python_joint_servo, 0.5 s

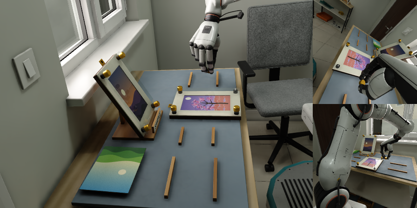R joints 32 17 89 8 94 -134, 570 -166 120, 2 -3 -100, 43 90 -2, 13, tips 21 44 177, 34 78 179, 9 79 178, -15 61 79, -31 59 72. Torso joints 327. Base. Camera 647 1109 632, 12 -88 -47, -99 -8 -10
arm.servo_j([0.552, 0.302, 1.556, 0.144, 1.647, -2.343])
arm.gripper.move(0.013)
arm.move_thumb(0.021, 0.044, 0.177)
arm.move_index(0.034, 0.078, 0.179)
arm.move_middle(0.009, 0.079, 0.178)
arm.move_ring(-0.015, 0.061, 0.079)
arm.move_little(-0.031, 0.059, 0.072)
torso.move(0.327)
base.move(0.000, 0.000, 0.000)

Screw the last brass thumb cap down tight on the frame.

arm.servo_j([0.471, 0.162, 1.741, -0.065, 1.903, -2.767])
arm.gripper.move(0.000)
arm.move_thumb(0.022, 0.060, 0.173)
arm.move_index(0.032, 0.069, 0.175)
arm.move_middle(0.009, 0.071, 0.174)
arm.move_ring(-0.015, 0.062, 0.079)
arm.move_little(-0.030, 0.059, 0.072)
